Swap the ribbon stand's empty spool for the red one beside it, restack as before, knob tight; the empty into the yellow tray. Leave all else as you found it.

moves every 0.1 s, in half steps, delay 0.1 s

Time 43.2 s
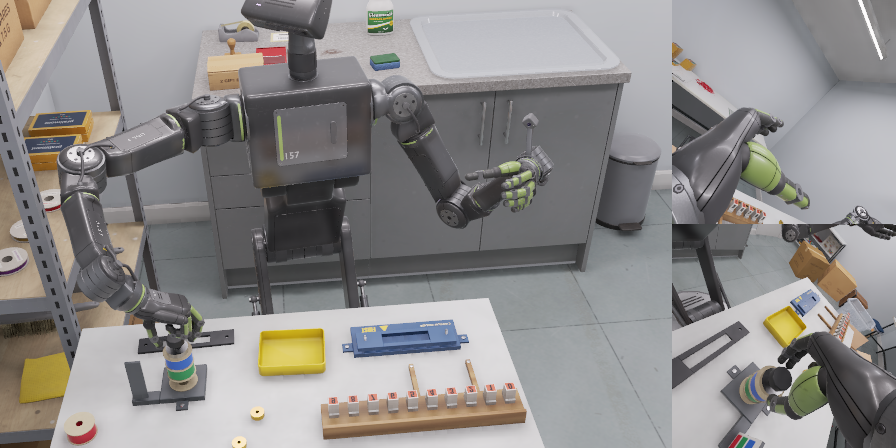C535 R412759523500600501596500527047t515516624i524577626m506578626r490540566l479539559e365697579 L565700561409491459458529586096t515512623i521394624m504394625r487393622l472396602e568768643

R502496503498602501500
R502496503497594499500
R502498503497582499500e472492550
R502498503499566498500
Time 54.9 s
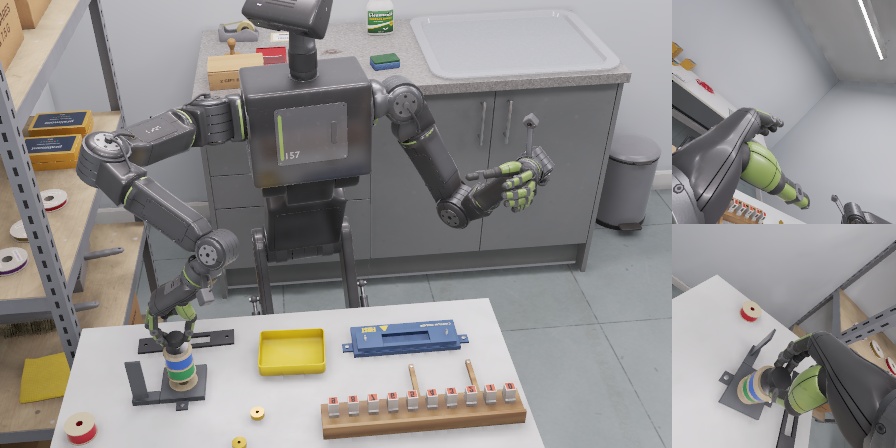C535 R412758523500600501401500483026t517526624i526566626m506567625r490542556l478541551e379684569 L565700561409491459458529586096t515512623i521394624m504394625r487393622l472396602e568768643

R500498504499392498500e422518564
R500498504499392498500e418536576
R499498503499392498500
R500498504500392500500
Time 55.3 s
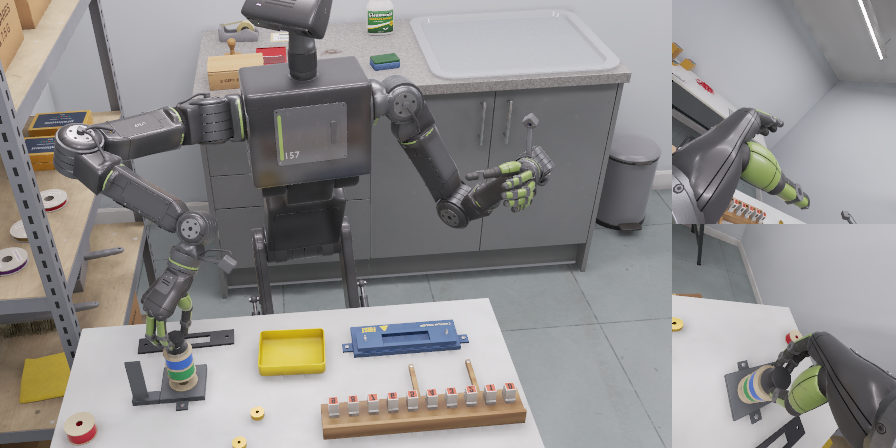C535 R412758523500600500443500418026t516526624i526566626m506567625r490542556l478541551e363687582 L565700561409491459458529586096t515512623i521394624m504394625r487393622l472396602e568768643

R500498504499422498500t503538483i495479492r500501500
R499498503499466498500
hold
hold
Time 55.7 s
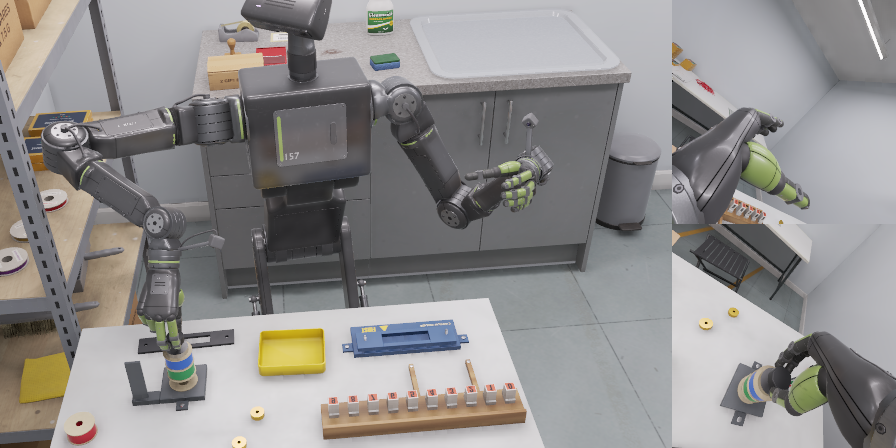C535 R412758523499600500494500400026t516526624i525567626m506567625r490543556l478541551e354692594 L565700561409491459458529586096t515512623i521394624m504394625r487393622l472396602e568769643

R502478503
R507460507501504497500t502532488i497482494m500484493
R523466519499510498500t501526491i497485495m500487495
R543488528500514500500t501522493i497487496m500489496
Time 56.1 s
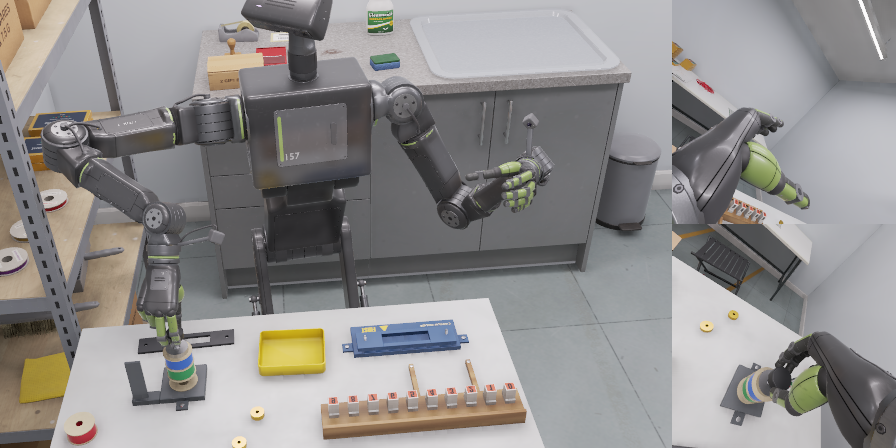C535 R412755524500600500493500400027t515526624i524567626m506567625r490543556l478541551e354691595 L565700561409491459458529586096t515512623i521394624m504394625r487393622l472396602e568769643

R563518537501520502500t501520494i498488496m500490496
R570540541500524500500t501518495i498490497m501491497
R567558541500522500500t501517496i499491497m501492497
R558568537500520500500t501516496
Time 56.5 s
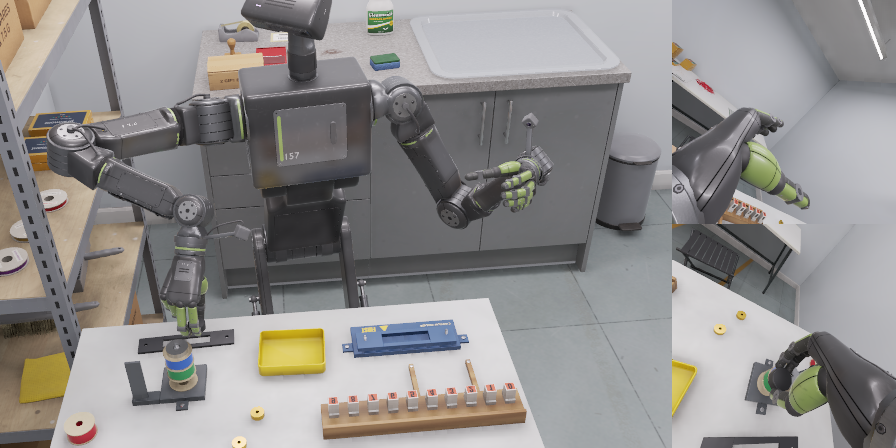C535 R424758531500600500479500402028t514525624i524567625m506567625r490543556l478541551e360689585 L565700561409491459458529586096t515512623i521394624m504394625r487393622l472396602e568769643

R545578531500516500500i499492498m500493498
R535584526500512500500t502515497e555536448
R521582515500508500500e544538461
R510574508i498493498e531536474
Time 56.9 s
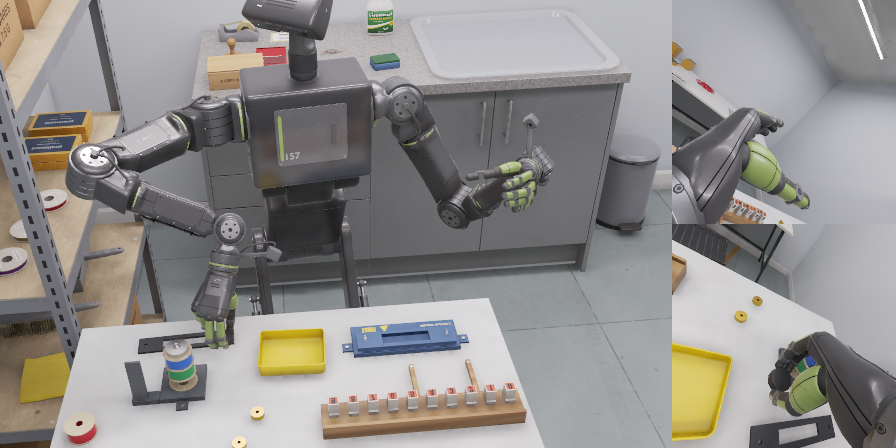C535 R434774537500600500468500405028t514524624i524566625m507567626r490543556l478541551e373695572 L565700561409491459458529586096t515512623i521394624m504394625r487393622l472396602e568768643

R503556505t501514497m500494498
R500534504
R499516503
hold
